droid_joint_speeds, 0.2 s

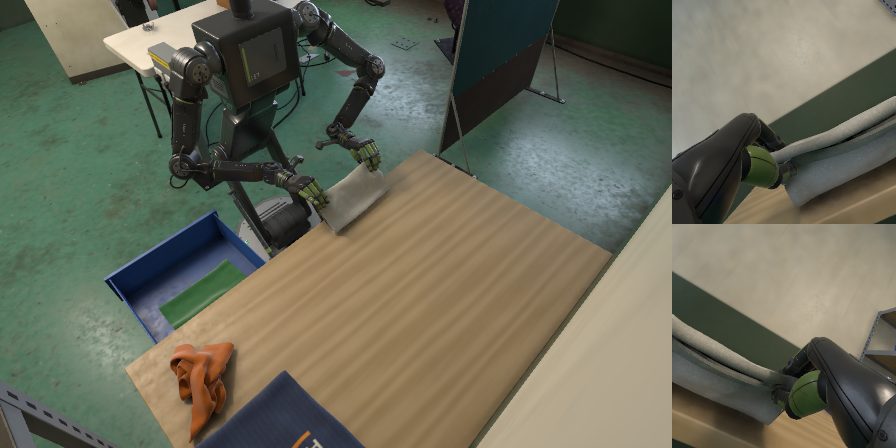R joints 0 28 -45 105 -83 -41 108, 480 -108 886, 83 14 -54, 54 0 84, 2, tips 16 32 124, 21 50 125, 3 47 126, -13 47 122, -28 89 109. L joints 35 41 -92 106 -65 -73 118, 477 111 888, 83 -14 -53, -54 0 -84, 5, tips 16 -33 125, 22 -53 126, 5 -53 127, -12 -45 121, -27 -48 109. Torso joints 476. Base. Camera 1214 -683 1849, -50 42 -76, 68 73 -5

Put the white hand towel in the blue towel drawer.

[0.09, 0.04, 0.15, 0.47, 1.35, 0.03, -1.22, 1.00, 0.000, 0.000, 0.000, 0.000, 0.000, 0.000, 0.000, 0.000, 0.000, 0.000, 0.000, 0.000, 0.000, 0.000, 0.000, 0.17, 0.16, 0.19, 0.48, 0.73, 0.17, -0.49, 1.00, 0.000, 0.000, 0.000, 0.000, 0.000, 0.000, 0.000, 0.000, 0.000, 0.000, 0.000, 0.000, 0.000, 0.000, 0.000, 0.000, 0.000, 0.000, 0.00]
